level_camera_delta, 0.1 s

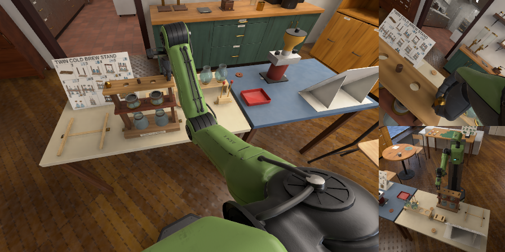R -93 370 570, 0 100 3, -35 -3 94, 13, tips 14 32 124, 25 59 125, 6 61 125, -10 43 56. Base. Head -25 52. Camera 685, 0 79 61, 100 0 0

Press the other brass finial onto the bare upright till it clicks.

R500506500500500500487t501513496i498493497m500493497r500499501 B500500500
